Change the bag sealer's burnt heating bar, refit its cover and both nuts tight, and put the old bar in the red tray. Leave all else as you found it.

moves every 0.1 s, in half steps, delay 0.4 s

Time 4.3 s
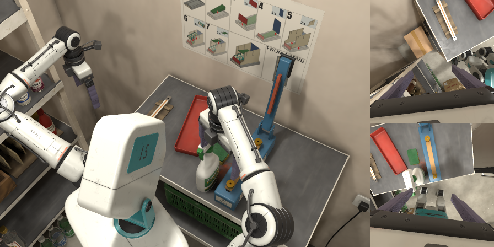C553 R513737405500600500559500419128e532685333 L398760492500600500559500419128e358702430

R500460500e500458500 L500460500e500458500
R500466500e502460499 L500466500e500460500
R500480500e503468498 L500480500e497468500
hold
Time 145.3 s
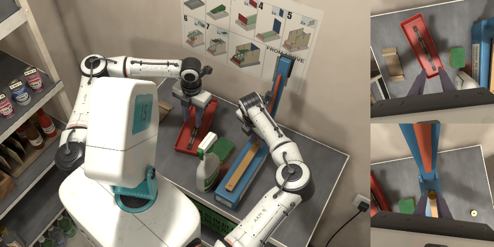C553 R552786451521597514555500417026e555709370 L494780471500600500583500444040e419715475

R497502500500388500500e529524469
R498502501500390500500
R498500501500392500500
R499500498500394500500
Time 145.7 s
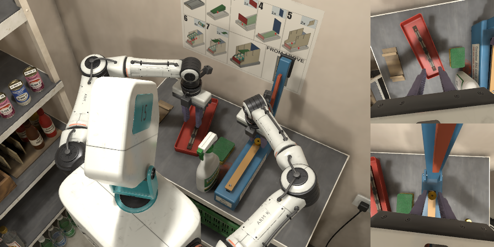C553 R552786452514597521583500444037e560710365 L494780471500600500583500444040e419714475

R499500498500400500482e488522518
R500500500500432500500
R498500501502468499500
hold
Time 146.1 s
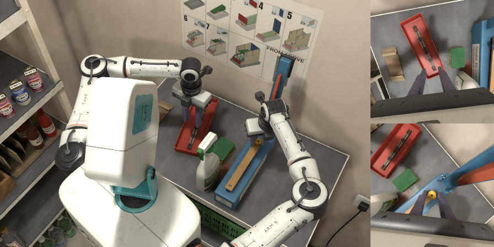C553 R552786452491597523594500533037e564718361 L494780471500600500583500444040e419715475

hold
hold
hold
hold
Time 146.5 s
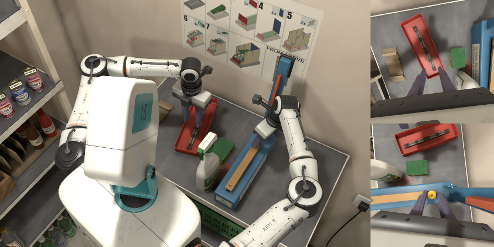C553 R551786451482597518573501569027e562720364 L494780471500600500583500444040e419714475

hold
R502500503500542500500
R504500502500586500500e515476477
R504500502500604500500
R503500500500608500500
R503500500500610500500e489468508
R503500500500610500500
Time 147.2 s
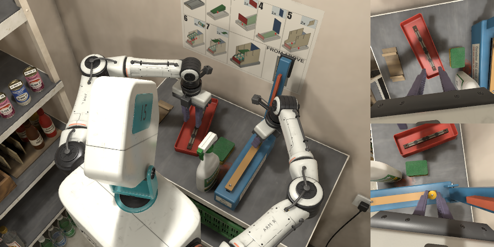C553 R551786451486597521585500552027e564718361 L494780471500600500583500444040e419714475

R503500500500612500500e467476536
R503500500500616500500
R503500500500598500510e459488542
R501500502500554500500
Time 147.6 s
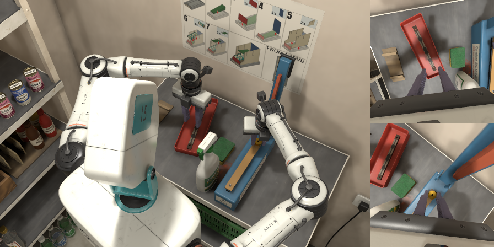C553 R552786451504597525599500484027e563713361 L494780471500600500583500444040e419715475

R501500502500498500500
R501500502500436500500
R500502500501396502500e543508454
R499500498501386502500
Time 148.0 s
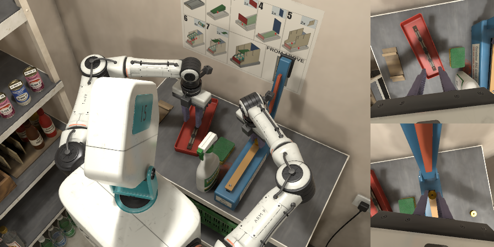C553 R552786451521597513552500415027e554709371 L494780471500600500583500444040e419714475

R497500500500388500500
R497500502500390500500
R498500501502392499500e511528492
R500500500502394499500
